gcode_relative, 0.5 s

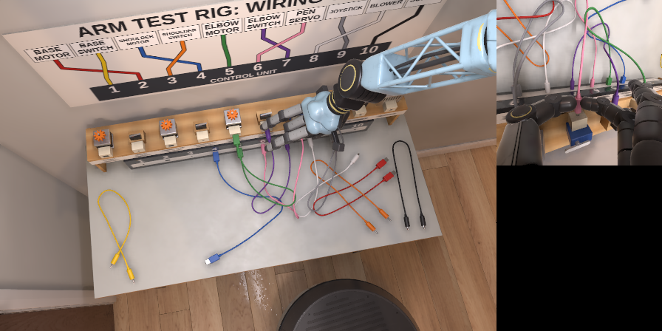R 707 91 140, 3 37 -93, 9 92 38, 5, tips 0 -16 157, 30 95 176, 0 12 159, -30 95 176. Base. Camera 362 338 1157, 28 -8 -96, -27 -96 0

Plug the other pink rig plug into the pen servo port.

G91 G1 X4.8 Y0.1 Z-0.6 A0.0 B0.0 C0.0 S0.0
M100 (thumb) 0.0 -0.1 1.1
